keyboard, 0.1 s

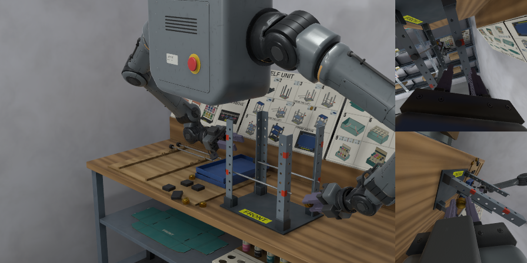R 317 627 1382, -52 40 76, -66 -75 -6, 23. L 133 576 1791, 73 -2 -68, 60 -45 66, 37. Base. Camera 754, 0 28 96, 100 1 0

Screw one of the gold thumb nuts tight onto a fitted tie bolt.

R> x23 B 7 -12 0.7
